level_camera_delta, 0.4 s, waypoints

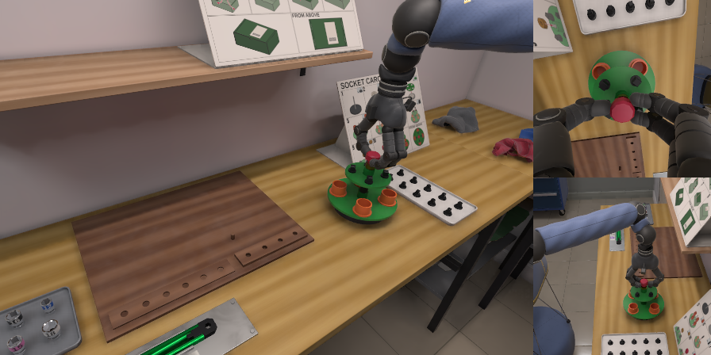R 297 419 732, 0 100 -1, 37 -1 -93, 26, tips 0 -27 158, 15 20 160, -15 22 160. Base. Camera 574, 3 55 83, 100 -6 0

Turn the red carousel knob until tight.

R500500501500591499485t500506497i500493498m500491496 B500500500
